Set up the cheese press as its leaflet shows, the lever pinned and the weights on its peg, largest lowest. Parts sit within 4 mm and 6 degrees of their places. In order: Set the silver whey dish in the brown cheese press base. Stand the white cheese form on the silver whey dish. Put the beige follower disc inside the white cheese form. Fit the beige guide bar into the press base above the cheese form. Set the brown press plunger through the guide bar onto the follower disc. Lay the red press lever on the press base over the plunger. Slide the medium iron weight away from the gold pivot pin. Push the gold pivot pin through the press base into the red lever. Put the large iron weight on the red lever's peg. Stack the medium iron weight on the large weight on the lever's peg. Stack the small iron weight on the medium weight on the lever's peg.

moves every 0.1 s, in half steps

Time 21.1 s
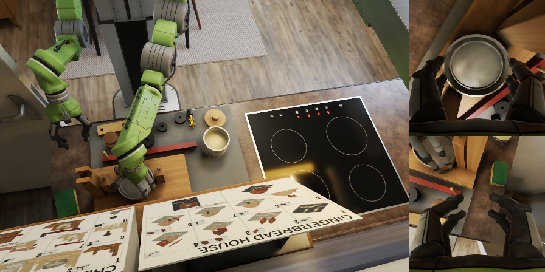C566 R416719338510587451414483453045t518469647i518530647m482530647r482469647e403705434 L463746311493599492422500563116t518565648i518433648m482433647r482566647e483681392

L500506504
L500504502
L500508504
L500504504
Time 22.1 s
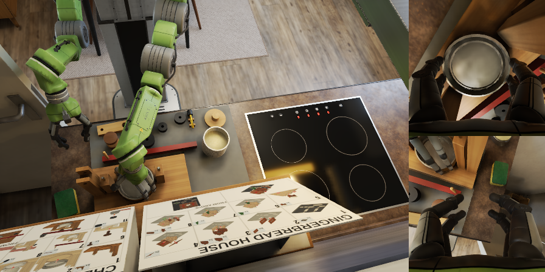C566 R416719338510587451414483453045t518469647i518530647m482530647r482469647e403705434 L463748310493599492422500563119t519566648i518431647m482431647r482568647e483682391

Lt500502500i500498500m500499500r500501500
Lt500502500m500498500r500502500
Lt500506500i500499500m500495500r500505500
Li500498500r500506500
Lt500504499m500498500
Lr500501500
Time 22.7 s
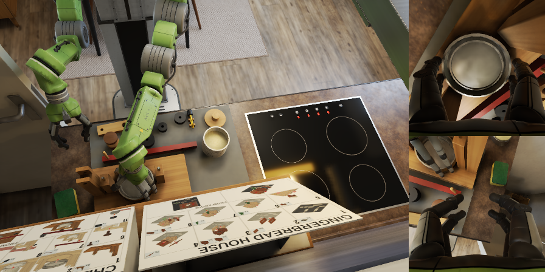C566 R416719338510587451414483453045t518469647i518530647m482530647r482469647e403705434 L463748311493599492422500563126t519573647i518427647m482426646r482575647e483682392

L500496504r500499500
L500492504i500499499
L500482504r500499500
L499468506
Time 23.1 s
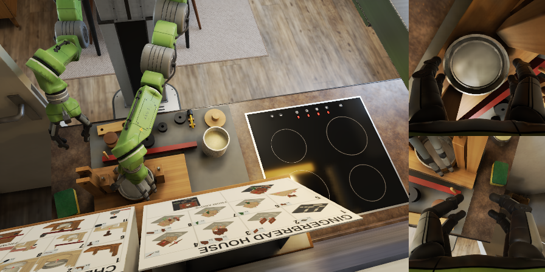C566 R416719338510587451414483453045t518469647i518530647m482530647r482469647e403705434 L463746311493599492422500563126t519574647i518426647m482426646r482574647e483682392

L494454523
L489444546
L484444570494500499500
L484446588488500497500
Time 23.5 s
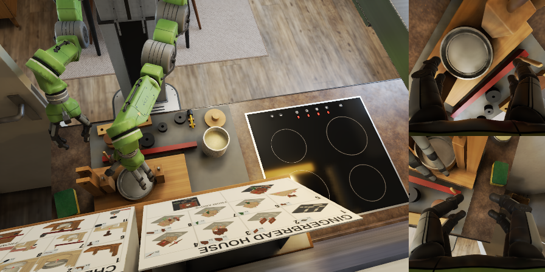C566 R416719338510587451414483453045t518469647i518530647m482530647r482469647e403705434 L460735320494599488422503563126t519574647i518426646m482426646r482573647e483686399

L487452602483500496500
L491454604479500496500e503554600
Re500494500 L501462595481496496500t500495500i500506500m500505500r500496499e508550590
L523472576484488498500t500489500i500511500m500511500r500490499
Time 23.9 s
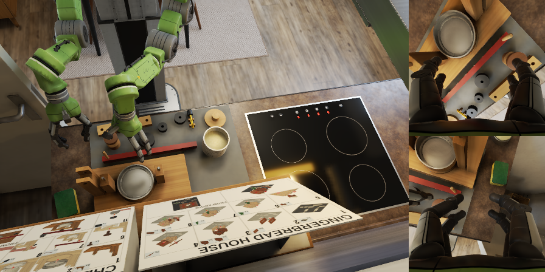C566 R416719338510587451414483452045t518469647i518530647m482530647r482469647e403705434 L459726339496596472421514560125t519571647i518430647m482430647r482570647e484698421

L548484553486480502500t500495502i500505502m500505502r500496502
L570496536486472504500t500489503i500517504m500517504r500484504
L587500526487468506500t500500499i500503500m500503500r500496500
L593502522487466508500i500500498m500500498r500500498
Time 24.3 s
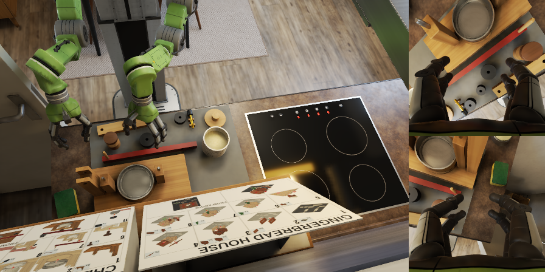C566 R416719338510587451414483452045t518469647i518530647m482530647r482469647e403704434 L474725346499592462411517542105t519562648i518441649m482441649r482559649e490705433

L593500522487466508500t500502498i500496497m500496497r500504497
L593502522487466508500t500496500i500505500m500504500r500495500
Re500498500 L593500522485466506500t500484502i500522502m500522502r500478502e525528543
Re500496500 L593500522485464506500t500499500i500499500m500499500r500501500e521528542
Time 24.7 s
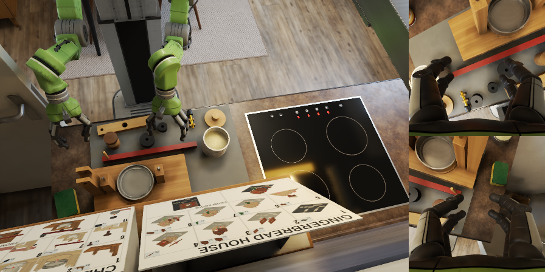C566 R416719338510587451414483453045t518469647i518530647m482530647r482469647e403704434 L494725349504588453402514517089t519555648i518450648m482449649r482551649e496710443

L591500522485464506500t500504499
L591502522485466506500r500512498
L591502522485466506500
L593500522485466506500m500498499
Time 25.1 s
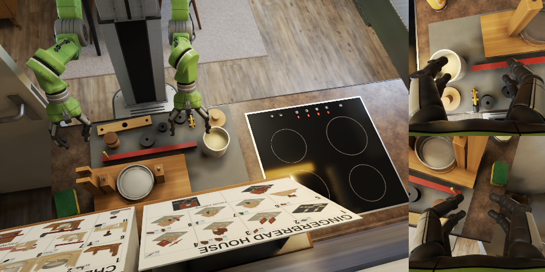C566 R416719338510587451414483453045t518469647i518530647m482530647r482469647e403704435 L513725353512583445401509491107t519562647i518439647m482439647r482562647e500714452

L589500520485466506500
L585502519487468506500
L576508516489470505500
L559520507489476505500
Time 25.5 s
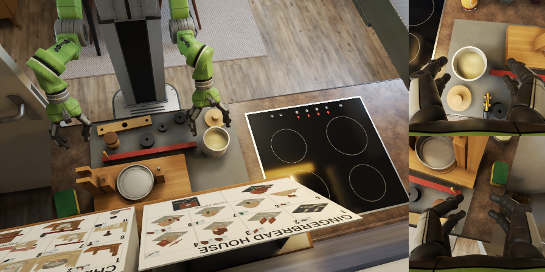C566 R416719338510587451414483453045t518469647i518530647m482530647r482469647e403704435 L530726356521579442405502469108t519562647i518438647m482438647r482562647e501716457

L540532502492482503500
L522534496494490501500
L509524495
L502512498498498500500
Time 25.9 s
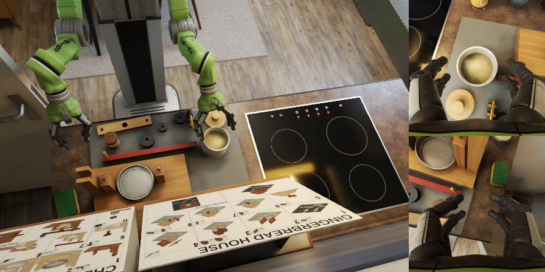C566 R416719338510587451414483453045t518469647i518530647m482530647r482469647e403704435 L534732355523577440407500463108t519562647i518438647m482438647r482562647e501718459

hold
hold
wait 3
L498500500
hold
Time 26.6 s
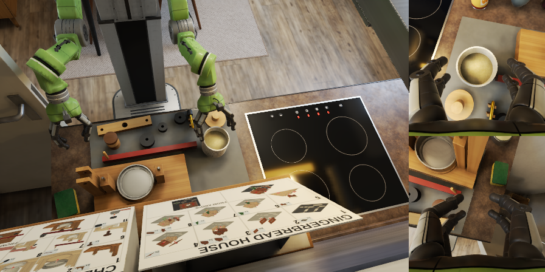C566 R416719338510587451414483453045t518469647i518530647m482530647r482469647e403704435 L534733355524577440407500463108t519562647i518438647m482438647r482562647e501719459

hold
hold
L500512498
L501526494
L503536492
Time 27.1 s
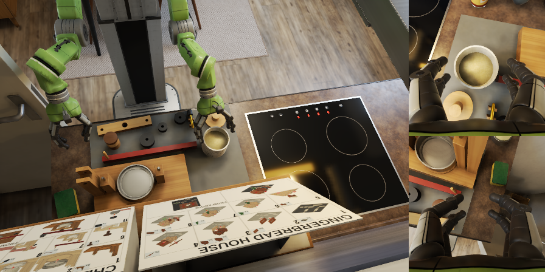C566 R416719338510587451414483453045t518469647i518530647m482530647r482469647e403704435 L534736354523577440407500463108t519562647i518438647m482438647r482562647e501719459

L505538491500500498500
L503534492
L503528494
L501522494
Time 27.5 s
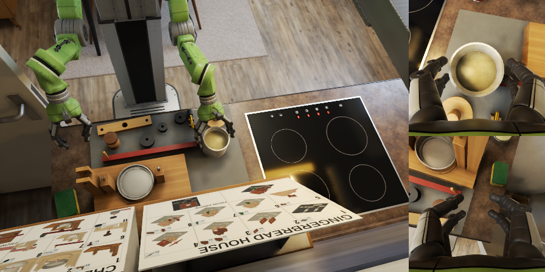C566 R416719338510587451414483453045t518469647i518530647m482530647r482469647e403704435 L535743352524577441407500463108t519562647i518438647m482438647r482562647e501721459

L502518498
L500510500
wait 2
Lt500496500i500502500m500503500r500498500
Lt500494500i500507500m500508500r500492500
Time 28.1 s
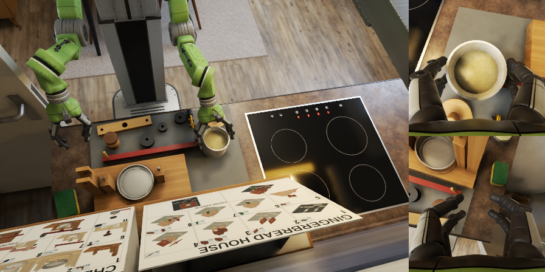C566 R416719338510587451414483453045t518469647i518530647m482530647r482469647e403704435 L535745351524577440407500463107t519562647i518439647m482438647r482562647e501721459

Lt500492500i500510500m500511500r500489500
Lt500492500i500504500m500505500r500496500
Lt500499500i500499500m500500501r500496500
Lt500501501i500506501m500507501r500494501
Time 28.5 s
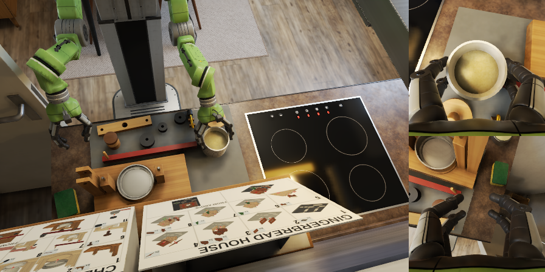C566 R416719338510587451414483453045t518469647i518530647m482530647r482469647e403704435 L535745351524577440407500463095t519555647i518444647m482444647r482554647e501721459

Lt500490502i500523500m500524500r500477500
Lt500478500i500538496m500539496r500463496
Lt500475499i500540494m500542494r500458494
Lt500477499i500537495m500538495r500460495
Lt500479499i500534496m500536496r500464496
Lt500482500i500531497m500533497r500467497
Lt500484500i500528498m500529498r500470498
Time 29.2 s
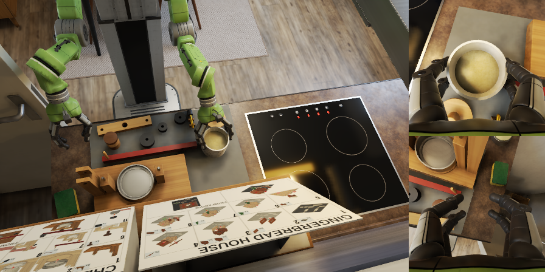C566 R416719338510587451414483453045t518469647i518530647m482530647r482469647e403704435 L535745351524577441407500463090t519554647i518448647m482448647r482553647e501721459

L500496500t500487501i500524499m500525499r500474499
L500480500t499488500i500522499m500523499r500476499
L498458500t499489500i500521499m500522499r500477499
L492436501i500520499m500521499r500478499
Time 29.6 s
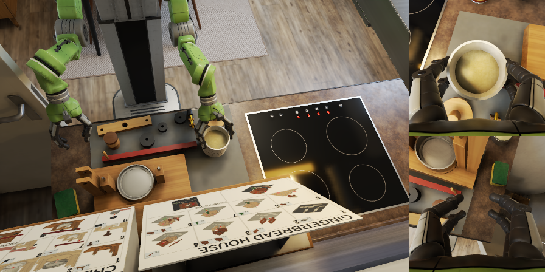C566 R417719338510587451414483453045t518469647i518530647m482530647r482469647e403704435 L535740351524577441407500463091t518555647i518448647m482448647r482553647e501721458

L478428502500502500500i500519499
L456426501500504500500m500520499
L431434498500504500500t500489501r500479500
L409456492500506500500r500478500
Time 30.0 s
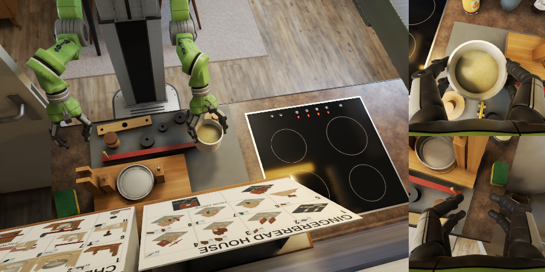C566 R416719338510587451414483453045t518469647i518530647m482530647r482469647e403704435 L525727350523577440406501465091t518555647i518448647m482448647r482553647e501717455

L394478490500506500500
L386492491500506500500
L384494491498506502500
L384494491498508502500
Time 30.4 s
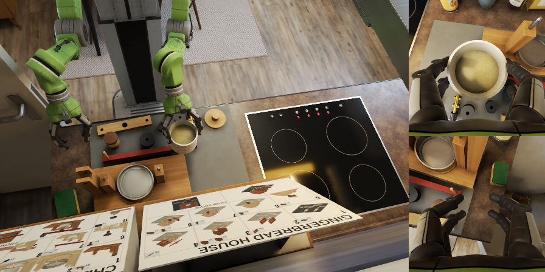C566 R416719338510587451414483453045t518469647i518530647m482530647r482469647e403704435 L502726348520577439405501469091t518555647i518448647m482448647r482554647e498715453

L384492491500508502500
L382494489500506500500
L384494487500506500500
L390498472500508502500
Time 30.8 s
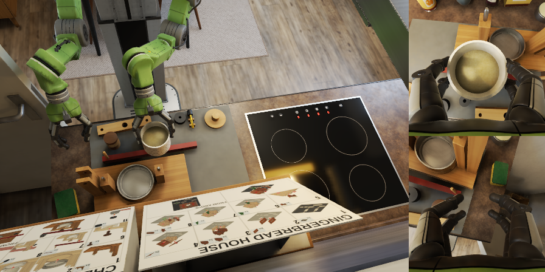C566 R416719338509587451414483453045t518469647i518530647m482530647r482469647e403704435 L478725345518577439404501473091t518555647i518448647m482448647r482554647e492713448

L400498453500508502500
L418502431498508502500
L438504412498508502500
L467506401
